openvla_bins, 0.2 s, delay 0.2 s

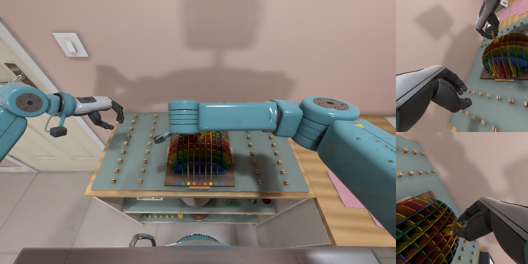R 2 -5 556, 28 54 79, -8 -81 59, 2, tips 15 37 124, 21 54 126, 5 53 126. L -283 -31 543, 9 53 84, -65 68 -35, 19, tips 15 -30 124, 21 -64 125, 4 -64 125. Base. Head 0 52. Camera 624, 0 -61 -79

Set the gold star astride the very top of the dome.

128 128 128 128 128 128 43 128 122 128 128 135 128 128 134 128 128 128 128 128 128 128 50 128 128 128 128 128 128 128 128 128 128 128 128 128 128
